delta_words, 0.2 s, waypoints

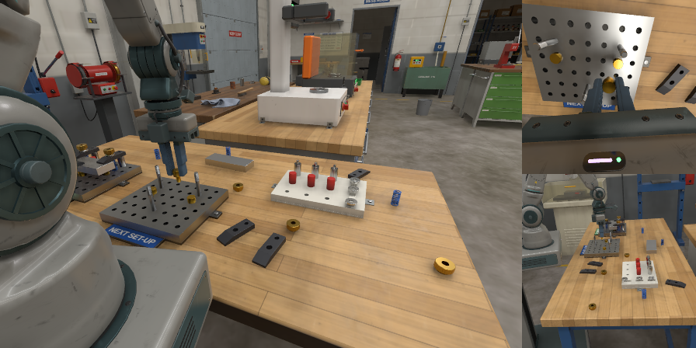R -193 230 506, 1 100 0, 98 -1 -21, 18. Base. Camera 342, -1 44 90, 100 3 0

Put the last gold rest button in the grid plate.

R left 39 down 27 tipaway 0 close 18 B500500500
